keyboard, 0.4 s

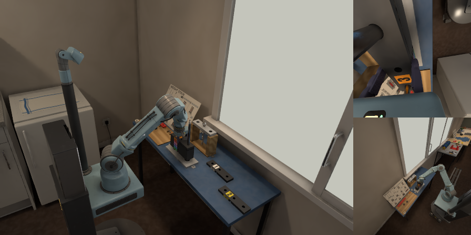R 45 975 1363, 0 100 2, -84 1 -55, 55. Base. Camera 1108, 2 50 86, 100 -3 0

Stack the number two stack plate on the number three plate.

> a3 f1 s2 z15
